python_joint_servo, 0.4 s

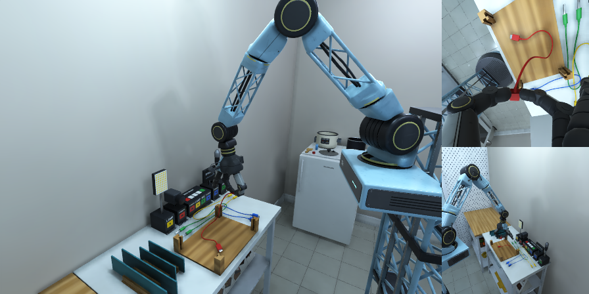R joints -24 41 -27 117 29 39 19, 585 15 231, -17 0 -98, 72 -68 -13, 14, tips 0 -20 157, 30 124 158, 0 17 160, -30 126 155. Torso joints 756. Camera 382 921 710, 27 -92 -28, -96 -29 1
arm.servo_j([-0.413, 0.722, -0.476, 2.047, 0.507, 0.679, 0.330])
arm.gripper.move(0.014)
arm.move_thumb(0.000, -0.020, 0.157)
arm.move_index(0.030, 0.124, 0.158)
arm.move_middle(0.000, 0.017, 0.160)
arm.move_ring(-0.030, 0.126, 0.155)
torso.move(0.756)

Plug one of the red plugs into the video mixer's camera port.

arm.servo_j([-0.364, 0.625, -0.419, 2.102, 0.418, 0.602, 0.089])
arm.gripper.move(0.000)
arm.move_thumb(0.000, 0.001, 0.145)
arm.move_index(0.030, 0.124, 0.157)
arm.move_middle(0.000, -0.015, 0.137)
arm.move_ring(-0.030, 0.125, 0.156)
